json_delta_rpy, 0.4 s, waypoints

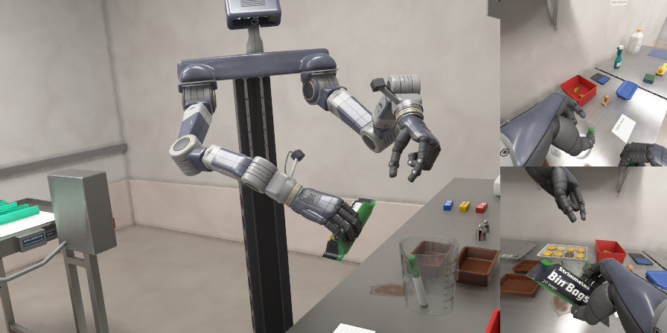R 661 75 171, -15 56 -81, 85 49 19, 45, tips 15 16 124, 21 75 126, 4 75 126, -13 75 122, -28 72 109. L 732 183 302, 15 -49 -86, -94 -33 3, 22, tips 15 -21 125, 15 -72 125, 6 -44 74, -10 -41 66, -22 -39 59. Camera 1640 -267 531, -97 13 -19, 15 98 -9

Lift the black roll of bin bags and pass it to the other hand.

{"right": {"position": {"x": -0.3, "y": -8.5, "z": 41.6}, "rotation": {"roll": 11.6, "pitch": 11.6, "yaw": -5.0}, "grip": 0.32, "thumb": {"thumb_x": 0.4, "thumb_y": 18.2, "thumb_z": -3.1}, "index": {"index_x": -0.2, "index_y": -10.0, "index_z": -1.6}, "middle": {"middle_x": 0.2, "middle_y": -5.9, "middle_z": -1.4}, "ring": {"ring_x": 0.2, "ring_y": -2.6, "ring_z": -0.9}, "little": {"little_x": 0.1, "little_y": -0.3, "little_z": 0.0}}, "left": {"position": {"x": -53.1, "y": -36.1, "z": 59.1}, "rotation": {"roll": 0.2, "pitch": 0.3, "yaw": 0.0}, "grip": 0.35, "thumb": {"thumb_x": -0.2, "thumb_y": 10.5, "thumb_z": 0.0}, "index": {"index_x": 0.0, "index_y": -10.9, "index_z": 0.0}, "middle": {"middle_x": 0.0, "middle_y": 0.0, "middle_z": 0.1}, "ring": {"ring_x": 0.0, "ring_y": 0.0, "ring_z": 0.2}, "little": {"little_x": 0.8, "little_y": 0.2, "little_z": 0.4}}}
